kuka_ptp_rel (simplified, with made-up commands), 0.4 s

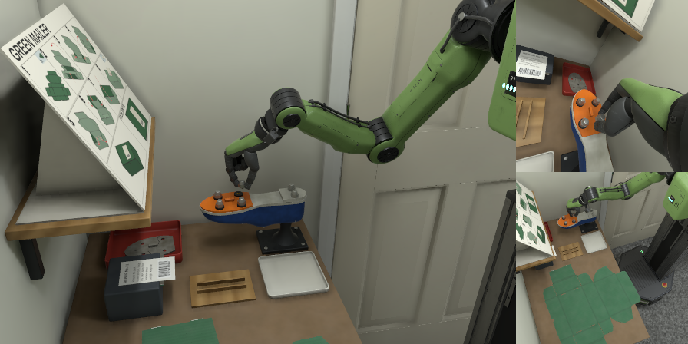R joints 14 25 108 -95 43, 518 -346 970, 0 1 -100, 73 -68 -1, 5, tips 15 33 124, 16 60 126, 7 45 64, -10 42 56. Torso joints 794. Base. Camera 776 566 1494, -28 -84 -46, -95 31 0

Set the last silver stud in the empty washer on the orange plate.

PTP_REL {A1 0.69, A2 2.22, A3 -4.03, A4 1.16, A5 4.14}
GRIP(0.0)
